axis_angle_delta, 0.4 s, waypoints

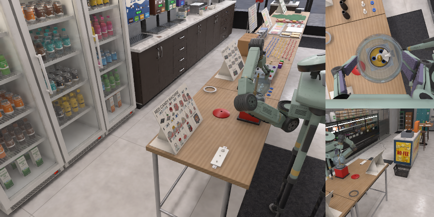R 451 -144 338, -11 -39 -91, -96 26 0, 106. Base. Camera 259 1406 998, 43 -73 -53, -87 -50 -3

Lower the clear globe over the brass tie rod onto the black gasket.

position: 0.0 0.1 -1.8; rotation: 0.04 -1.00 0.05 0.5; gripper: 9.4
base: -0.1 0.0 0.0
